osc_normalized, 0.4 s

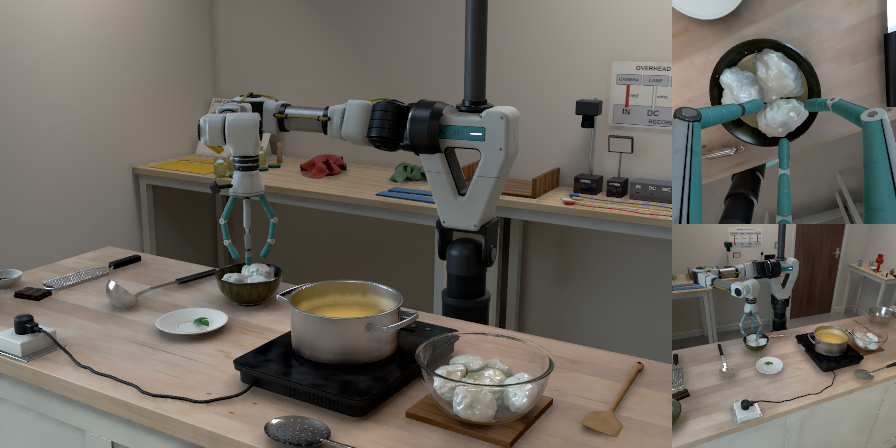R 382 -389 100, 0 0 -100, -82 -57 0, 58, tips 0 -35 199, 30 18 200, -31 18 199. Base. Camera 1867 721 646, -83 -49 -25, -51 86 -1

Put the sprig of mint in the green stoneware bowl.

[0.000, -0.003, 0.053, 0.000, 0.000, 0.000, 0.34, 0.000, 0.000, 0.000, 0.000, 0.000, 0.000, 0.000, 0.000, 0.000, 0.000, 0.000, 0.000]
